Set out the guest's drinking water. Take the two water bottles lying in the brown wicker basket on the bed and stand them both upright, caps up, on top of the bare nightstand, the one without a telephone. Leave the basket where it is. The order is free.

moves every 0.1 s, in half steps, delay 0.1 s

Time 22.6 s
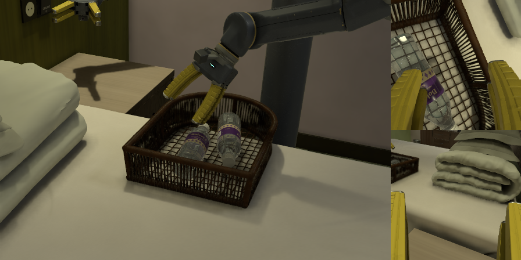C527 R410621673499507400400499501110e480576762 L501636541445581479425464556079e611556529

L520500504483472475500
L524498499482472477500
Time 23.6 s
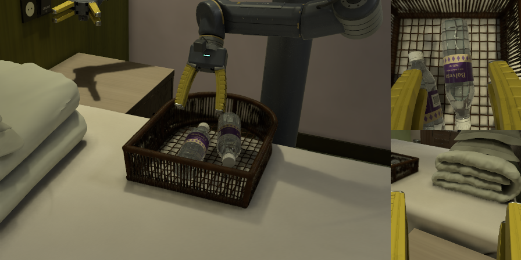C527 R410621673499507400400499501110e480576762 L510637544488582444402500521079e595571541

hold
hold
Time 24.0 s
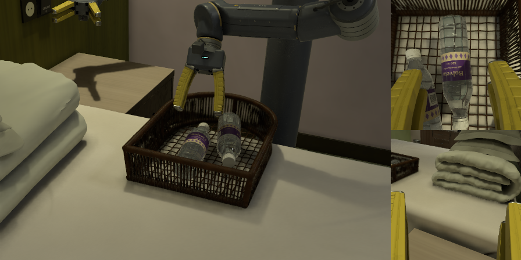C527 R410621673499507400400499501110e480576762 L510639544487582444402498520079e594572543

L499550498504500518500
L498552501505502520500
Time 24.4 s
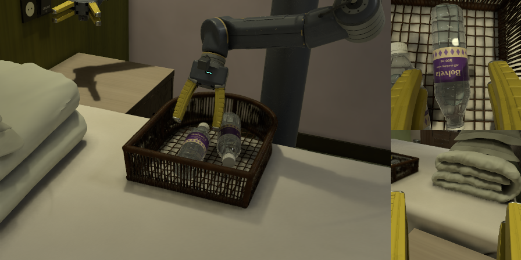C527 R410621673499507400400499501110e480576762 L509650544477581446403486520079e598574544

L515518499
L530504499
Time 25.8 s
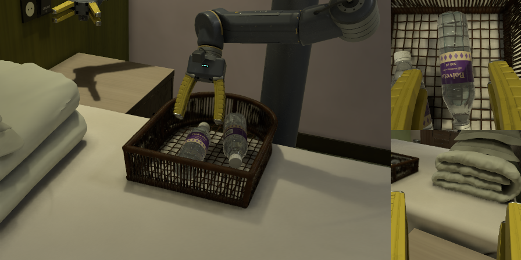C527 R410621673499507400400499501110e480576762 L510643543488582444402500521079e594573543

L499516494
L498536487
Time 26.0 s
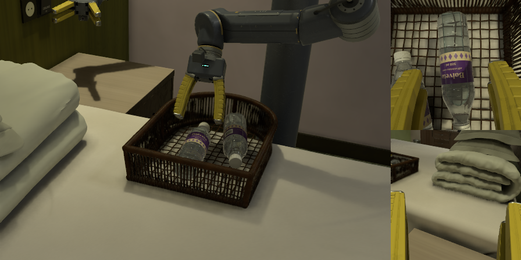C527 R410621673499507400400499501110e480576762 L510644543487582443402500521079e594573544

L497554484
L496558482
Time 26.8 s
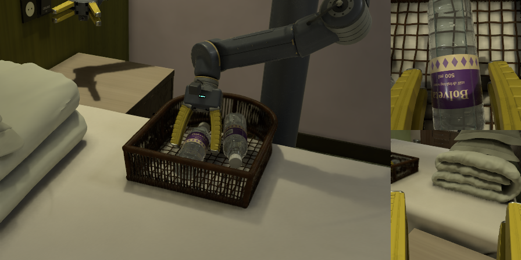C527 R410621673499507400400499501110e480576762 L509662537488582443402500521079e591576547

hold
L500500500502500499461
hold
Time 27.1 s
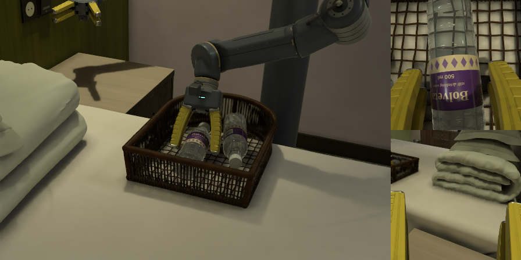C527 R410621673499507400400499501110e480576762 L509662537487582444402500521079e591576547

L500500500500500500500
hold
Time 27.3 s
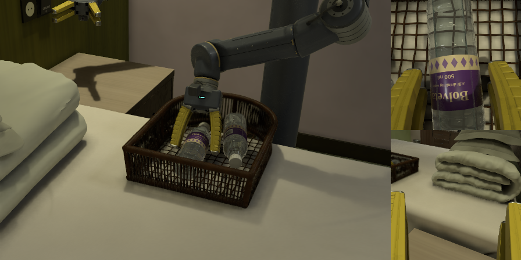C527 R410621673499507400400499501110e480576762 L509662537488582444402500521076e591576547

hold
hold
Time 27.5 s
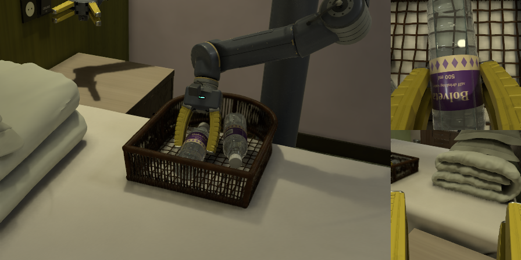C527 R410621673499507400400499501110e480576762 L509662537488582444402500521057e591576547

hold
hold
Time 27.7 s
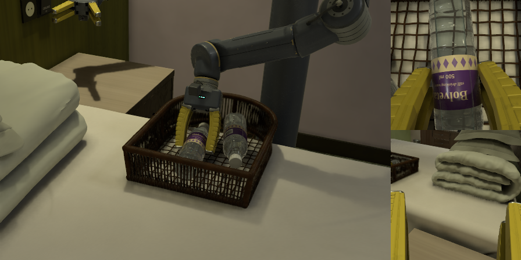C527 R410621673499507400400499501110e480576762 L509662537488582444402500521054e591576547

hold
L500476500
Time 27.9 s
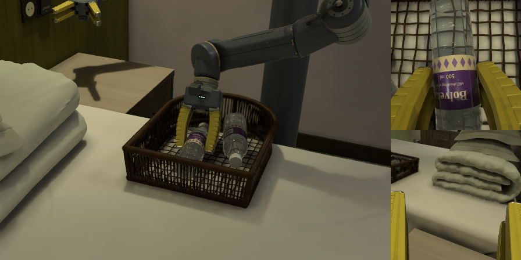C527 R410621673499507400400499501110e480576762 L509662537488582444402500521051e591576547

L500448500
L497416499
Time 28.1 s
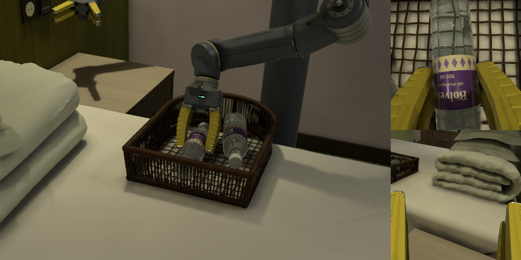C527 R410621673499507400400499501110e480576762 L509659537488582444402500521051e592575546

L496398506
L486390522504498503500e501474475
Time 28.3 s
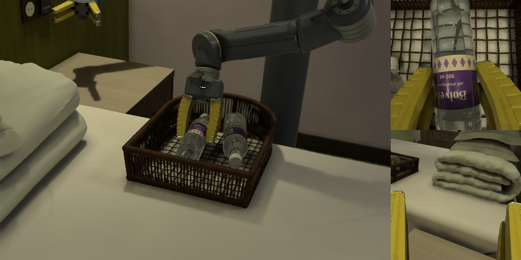C527 R410621673499507400400499501110e480576762 L509650538487582444402500521051e594573543

L477394540508496507500
L464410559515494513500
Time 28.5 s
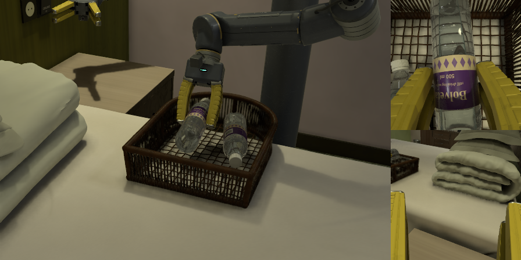C527 R410621673499507400400499501110e480576762 L508639541487583446402498521051e593570541

L459426575519492517500
L451440588526490521500
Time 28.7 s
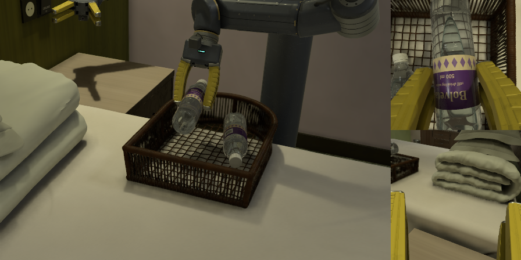C527 R410621673499507400400499501110e480576762 L505632545485585449402493519051e593570541

L450452595529490524500
L449466598531490523500
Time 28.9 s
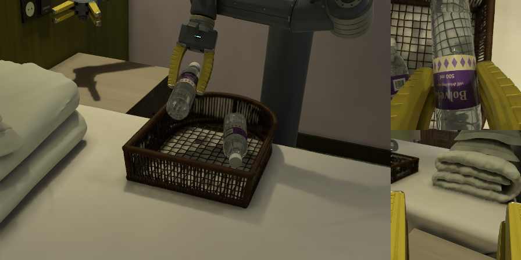C527 R410621673499507400400499501110e480576762 L500626554480588457402485514051e590571543

L448474600531492523500
L447480601533492522500
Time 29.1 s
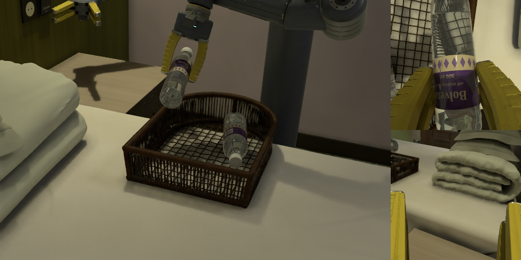C527 R410621673499507400400499501110e480576762 L495623564474590466403475508051e587573545

L449486602534492519500
L449492602534492519500
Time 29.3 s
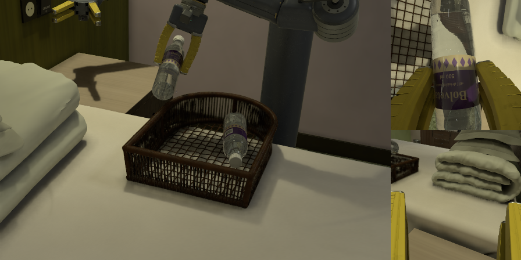C527 R410621673499507400400499501110e480576762 L488620578466592478406466500051e583577551

L448496605535492517500
L450498604535492517500
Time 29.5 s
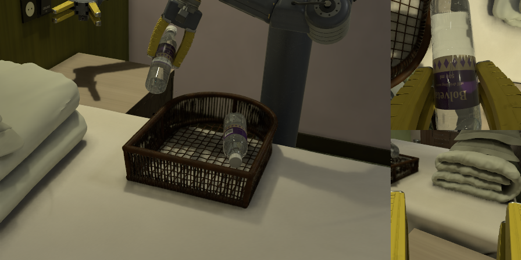C527 R410621673499507400400499501110e480576762 L483620588461591489408460493051e580580555

L450500604536492514500
L453504605537490511500
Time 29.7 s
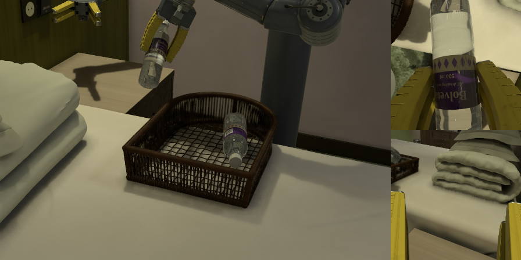C527 R410621673499507400400499501110e480576762 L479620597458591497410458487051e578582558

L453504605537490511500e478536566
L453506605536490509500
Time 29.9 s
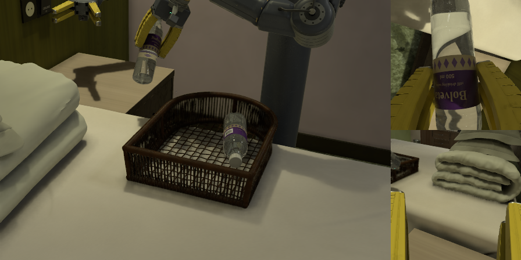C527 R410621673499507400400499501110e480576762 L473621610454588509413457476051e574587567

L454506602537488507500
L454508602538486506500
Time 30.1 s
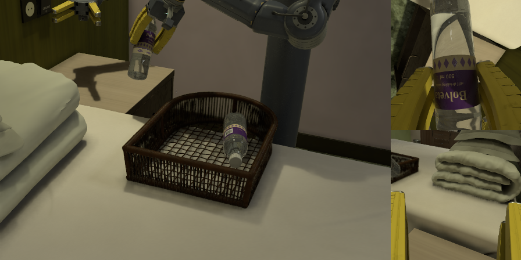C527 R410621673499507400400499501110e480576762 L468622621451585519415458467051e572590574

L456510601538486504500
L457516600537486502500
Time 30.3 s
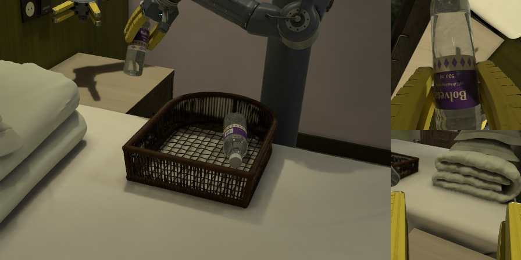C527 R410621673499507400400499501110e480576762 L463623632448581528418462457051e569593582

L458518598537484502500e487526584
L459524595536484501500e491526587
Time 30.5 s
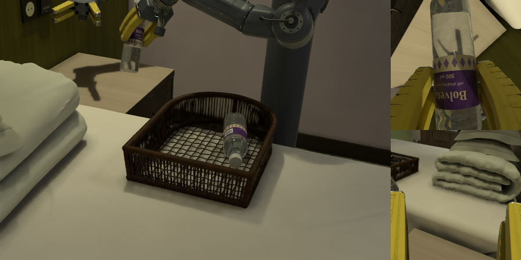C527 R410621673499507400400499501110e480576762 L458625642446576536420468448051e568595590

L461530594535482499500
L462536592535482499500
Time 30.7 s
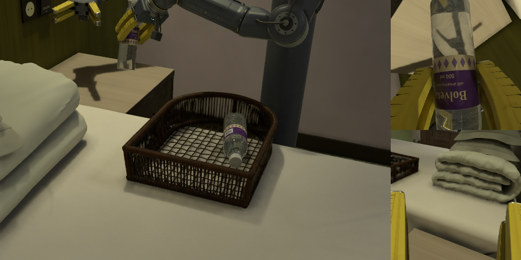C527 R410621673499507400400499501110e480576762 L454628652444571542424476440051e566597599

L466542590533480500500
L466554585530480499500
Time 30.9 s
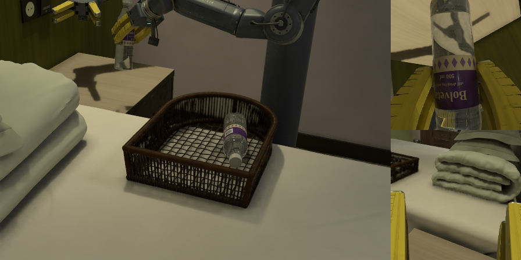C527 R410621673499507400400499501110e480576762 L449632662442566547428484433051e565599608

L468564582528482498500
L472576571521486497500e471492556
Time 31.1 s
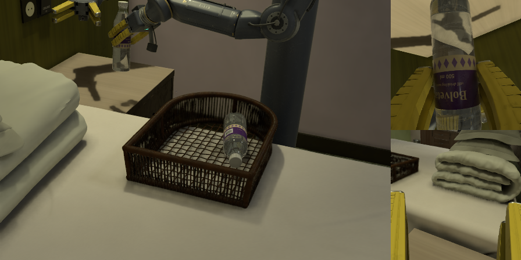C527 R410621673499507400400499501110e480576762 L447636669439562550431491428051e564599612

L479584557513492498500e459482531
L485580538506496499500e452476506
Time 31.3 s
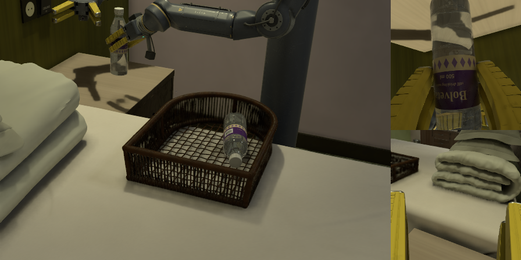C527 R410621673499507400400499501110e480576762 L443646678437558552436499423051e559597620

L492572520e455476499
L496556506e466480503
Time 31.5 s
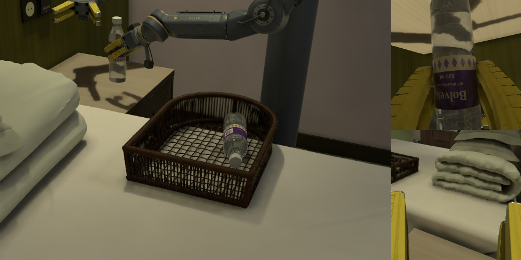C527 R410621673499507400400499501110e480576762 L441652681436557552437500423051e556596620

L499542503e477486507
L500520500e487492504
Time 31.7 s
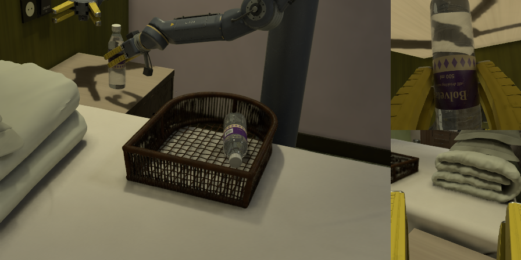C527 R410621673499507400400499501110e480576762 L441660682436557552437500423051e551593620

hold
hold
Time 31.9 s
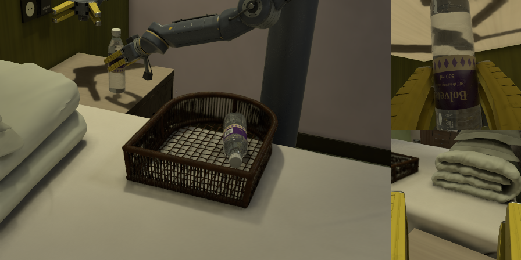C527 R410621673499507400400499501110e480576762 L441662682437557552437500423051e551593621

hold
Le495496494
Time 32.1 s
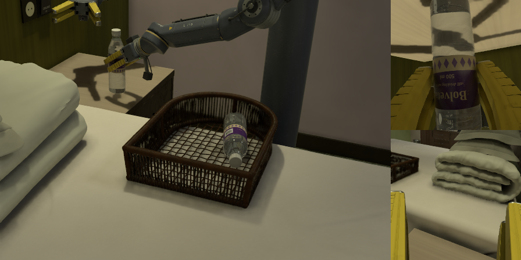C527 R410621673499507400400499501110e480576762 L441662682437557552437500423051e551593620

Le486490480
Le476484469
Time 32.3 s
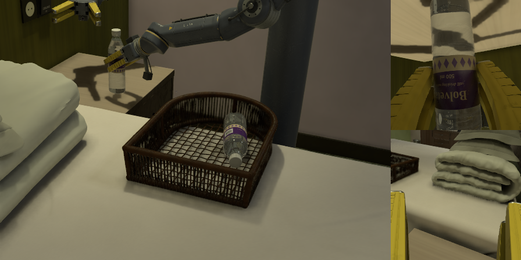C527 R410621673499507400400499501110e480576762 L441662682437557552437500423051e550592619

Le473480466
Le473480471
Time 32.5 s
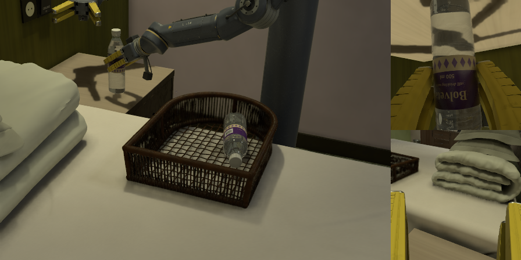C527 R410621673499507400400499501110e480576762 L441662682437557552437500423051e547590616

Le474480475
Le475480481
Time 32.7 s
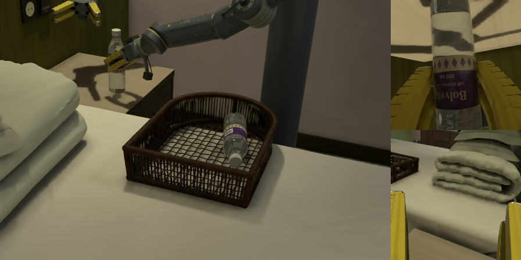C527 R410621673499507400400499501110e480576762 L441662682437557552437500422051e545588613

L500498500e477482484
Le474478484
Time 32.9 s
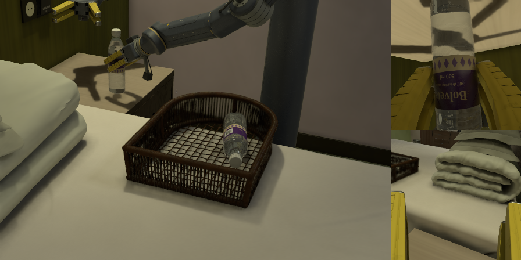C527 R410621673499507400400499501110e480576762 L441662682437557552437500423051e544588612

Le477480484
Le484486490
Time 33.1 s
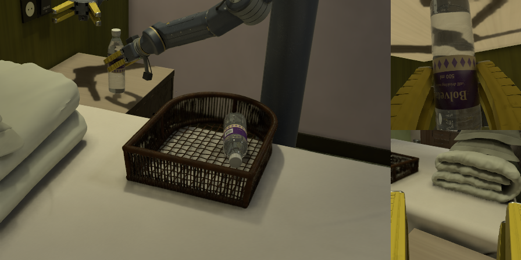C527 R410621673499507400400499501110e480576762 L441662682436557552437500423051e541585611

Le485488492
L500498500e486488494
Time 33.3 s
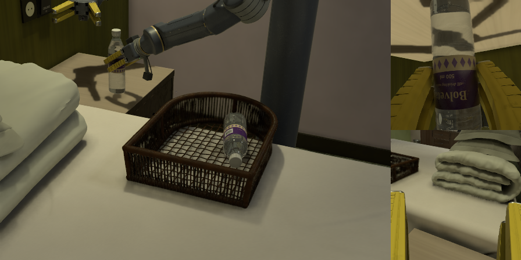C527 R410621673499507400400499501110e480576762 L441662682437557552437500423051e539583609

Le488490494
Le489490496
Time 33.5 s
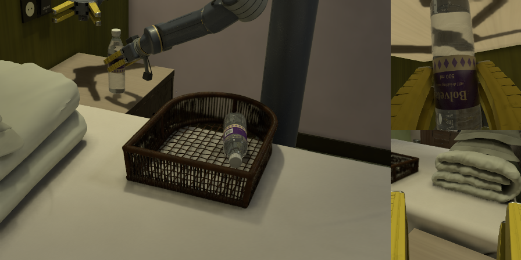C527 R410621673499507400400499501110e480576762 L441662682437557552437500423051e538582609

hold
L500502500
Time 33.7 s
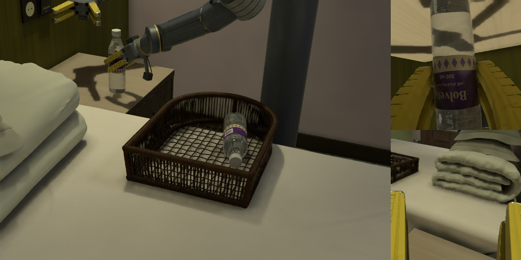C527 R410621673499507400400499501110e480576762 L441662682437557552437500423051e537581608

L502506499
L500508500
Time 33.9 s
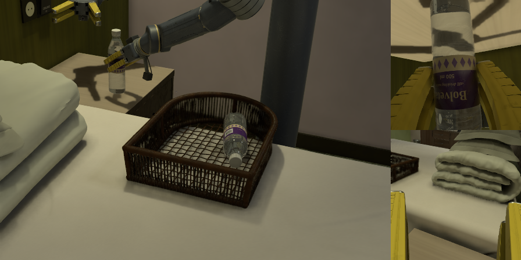C527 R410621673499507400400499501110e480576762 L441662682437557552437500423051e536581609

L500510500
L500510500
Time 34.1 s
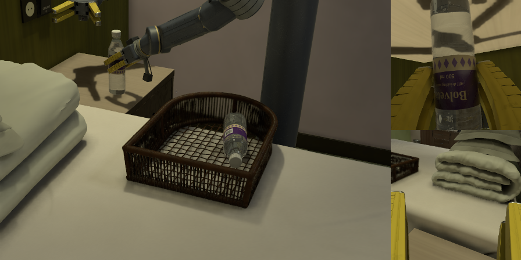C527 R410621673499507400400499501110e480576762 L441663682437557552437500423051e536581610

L502510499
L502510499
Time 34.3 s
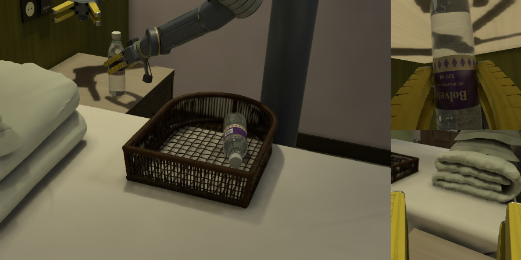C527 R410621673499507400400499501110e480576762 L441665682437557552437500423051e536581611

L500498500
L502498499
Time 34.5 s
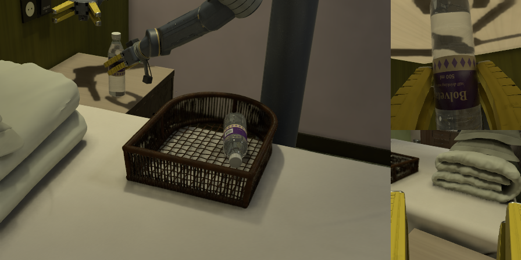C527 R410621673499507400400499501110e480576762 L441665682437557552437500423051e536581611

hold
hold
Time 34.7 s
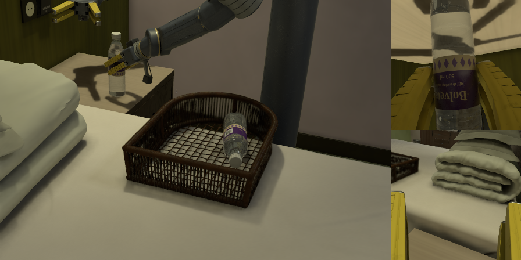C527 R410621673499507400400499501110e480576762 L441665682437557552437500423051e536581611

L500498500
hold
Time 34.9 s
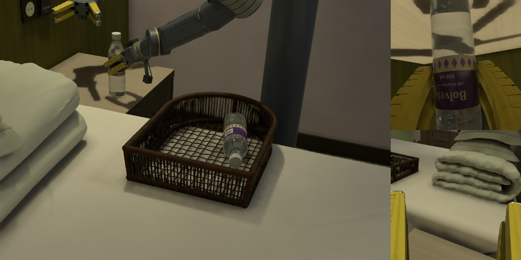C527 R410621673499507400400499501110e480576762 L441665682437557552437500423051e536581611

L500500500500500500537
hold
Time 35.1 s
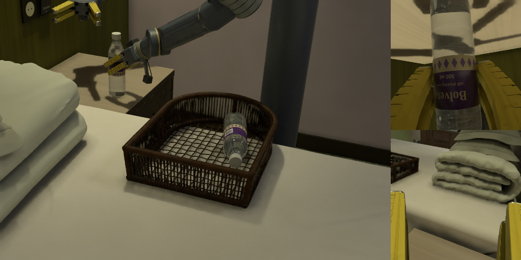C527 R410621673499507400400499501110e480576762 L441665682437557552437500423051e536581611

hold
hold
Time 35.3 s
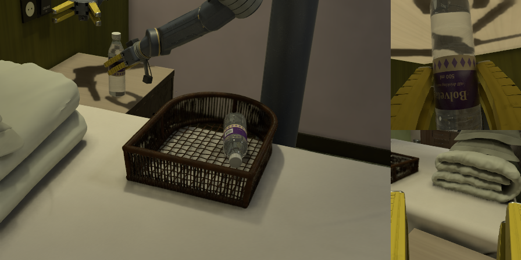C527 R410621673499507400400499501110e480576762 L441665682437557552437500423052e536581611

hold
hold
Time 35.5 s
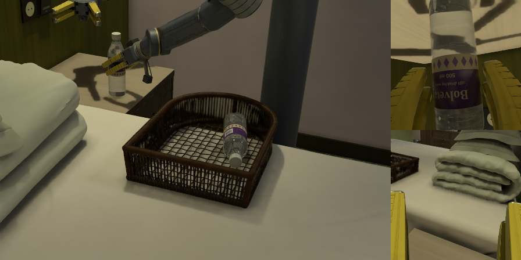C527 R410621673499507400400499501110e480576762 L441664682437557552437500423081e536581611

hold
hold
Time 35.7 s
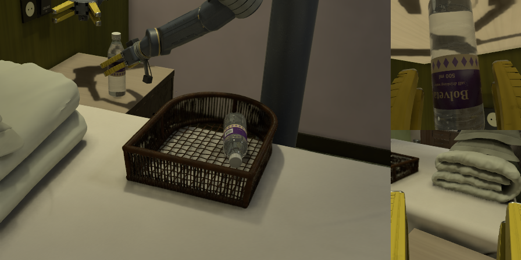C527 R410621673499507400400499501110e480576762 L441664682437557552437500423087e536581611

hold
hold
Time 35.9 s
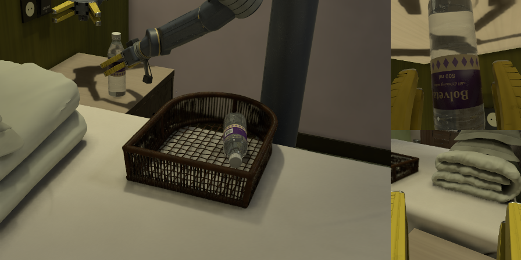C527 R410621673499507400400499501110e480576762 L441665682437557552437500423087e536581611

L514484489
L531466476
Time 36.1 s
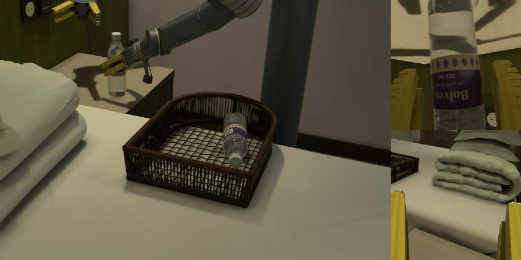C527 R410621673499507400400499501110e480576762 L441664682437557552437500423087e537582608

L548448457
L557436448
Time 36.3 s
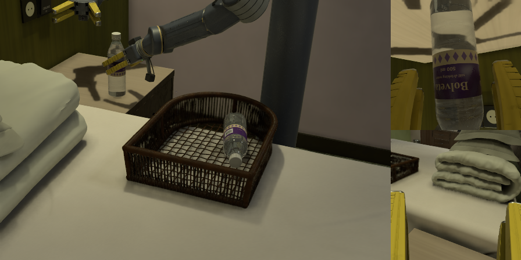C527 R410621673499507400400499501110e480576762 L445660679437558552437500422087e544585599

L564436434497502499500
L565444427492506497500
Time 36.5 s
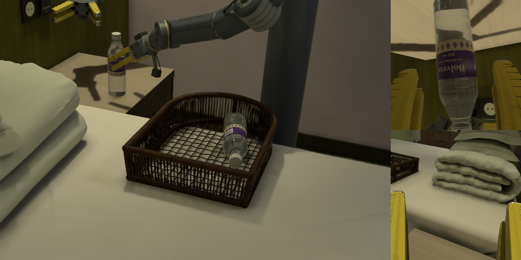C527 R410621673499507400400499501110e480576762 L451653673437558551437500422087e552587588

L566454420488510493500
L567462414484512490491
